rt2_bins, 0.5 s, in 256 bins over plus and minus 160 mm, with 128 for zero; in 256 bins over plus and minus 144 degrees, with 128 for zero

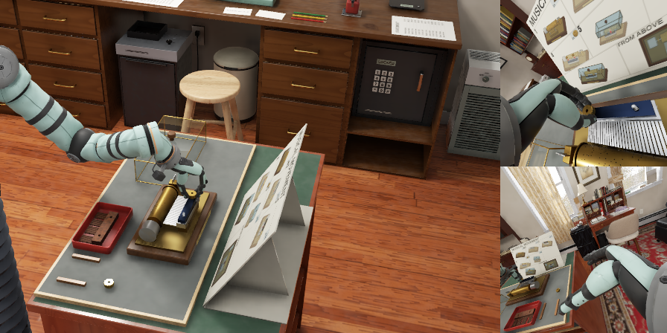R 411 -136 1079, -5 91 -41, 99 1 -10, 81, tips 13 -10 103, 18 89 104, 3 90 105. L 491 464 901, 1 1 -100, -53 -85 -1, 16, tips 13 -24 104, 19 -53 106, 4 -52 105. Base. Camera 1328 -485 1894, -46 67 -58, 80 59 4

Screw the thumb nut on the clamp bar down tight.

0 128 128 128 128 128 128 0 128 128 128 128 128 128 128 128 128 127 127 127 128 128 79 254 128 128 128 128 128 128 128 129 127 128 128 128
